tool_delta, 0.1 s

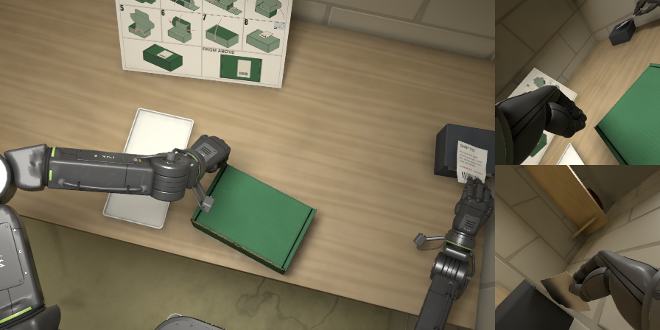R 502 1114 330, 33 32 89, 11 -95 30, 0, tips 14 35 104, 17 44 106, 4 42 105, -10 40 102, -23 40 92. L -57 1033 348, 6 100 7, -62 9 -78, 0, tips 12 -35 103, 18 -42 105, 4 -41 105, -11 -42 102, -23 -44 92. Base. Camera 2043, 0 95 32, 100 0 0

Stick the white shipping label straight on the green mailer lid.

R500530463499500500501t501512495i499490496m500497498r501499499l500500500 L500500500t500497499i500501499m500501500r500499500l500499500 B500500500
